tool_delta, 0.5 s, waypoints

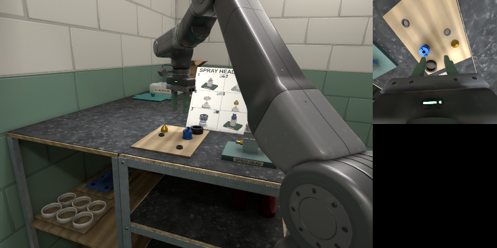R -18 207 865, 0 100 0, -74 0 67, 46. Base. Camera 1237, 1 30 96, 100 -3 0

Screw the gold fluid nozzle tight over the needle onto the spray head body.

R512576539499500489500 B500500500
